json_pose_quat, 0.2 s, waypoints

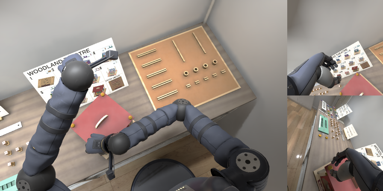R 415 142 184, 0 0 -100, 63 78 0, 16, tips 15 32 124, 24 62 125, 6 63 125, -10 41 66, -21 39 59. L 610 25 446, 0 0 -100, -100 0 0, 30, tips 15 -24 124, 21 -69 126, 4 -69 125, -12 -70 122, -27 -72 109. Base. Camera 249 27 1083, 28 -19 -94, -56 -83 0
{"right": {"position": [0.415, 0.142, 0.184], "rotation": [0.002, 0.335, 0.942, -0.002], "gripper": 0.016, "thumb": [0.015, 0.032, 0.124], "index": [0.024, 0.062, 0.125], "middle": [0.006, 0.063, 0.125], "ring": [-0.010, 0.041, 0.066], "little": [-0.021, 0.039, 0.059]}, "left": {"position": [0.610, 0.025, 0.446], "rotation": [0.000, 0.707, -0.707, 0.000], "gripper": 0.030, "thumb": [0.015, -0.024, 0.124], "index": [0.021, -0.069, 0.126], "middle": [0.004, -0.069, 0.125], "ring": [-0.012, -0.070, 0.122], "little": [-0.027, -0.072, 0.109]}, "base": [0.000, 0.000, 0.000]}

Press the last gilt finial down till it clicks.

{"right": {"gripper": 0.007, "thumb": [0.015, 0.037, 0.124], "index": [0.024, 0.057, 0.125], "middle": [0.006, 0.058, 0.125]}, "left": {"gripper": 0.029}}
